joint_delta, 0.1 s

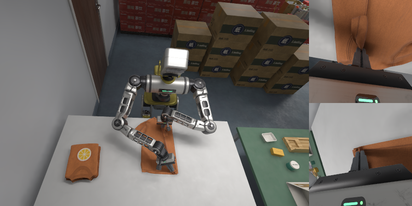R joints 63 20 -74 85 58 -54 70, 545 44 830, 38 51 -77, 0 -84 -55, 2. L joints 70 14 -89 126 76 -97 111, 230 0 835, -7 0 -100, 0 -100 0, 3. Torso joints 354. Base. Camera 838 -180 1892, -62 9 -78, 2 99 10

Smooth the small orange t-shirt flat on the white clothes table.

R490506506498513518485499 L497496489499483503503497 B500500500
